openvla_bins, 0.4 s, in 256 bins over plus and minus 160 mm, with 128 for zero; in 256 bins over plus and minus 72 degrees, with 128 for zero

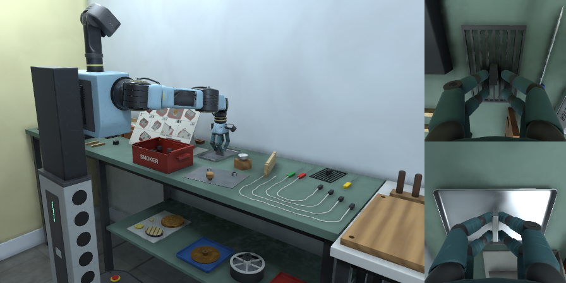R 39 37 1664, 0 97 26, -63 20 -75, 3, tips 18 -9 130, 19 10 130, -19 10 130, -19 -9 130. L -625 -58 2032, -1 97 26, 62 -19 76, 19, tips 19 17 131, 19 -19 131, -19 -18 131, -19 18 131. Base. Camera 502, 1 -97 -26

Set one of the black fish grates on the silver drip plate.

128 128 128 128 128 128 0 128 128 128 128 128 128 128 128 128 128 128 128 128 129 129 128 128 128 10 128 123 128 128 132 128 128 133 128 128 123 128 128 128 128
